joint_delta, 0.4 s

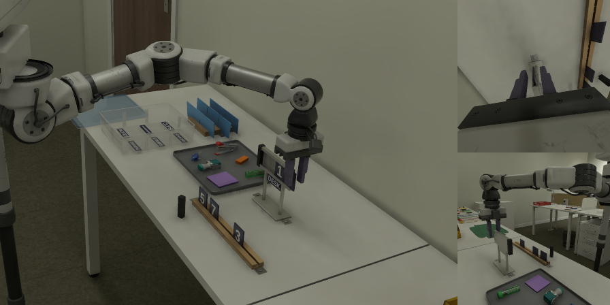R joints -39 102 98 70 76 87 34, 867 44 135, 0 0 -100, -90 -44 0, 26. Torso joints 571. Camera 571 -1238 846, 9 89 -45, 100 -7 7

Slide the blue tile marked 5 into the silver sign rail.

R508508496544496496449500
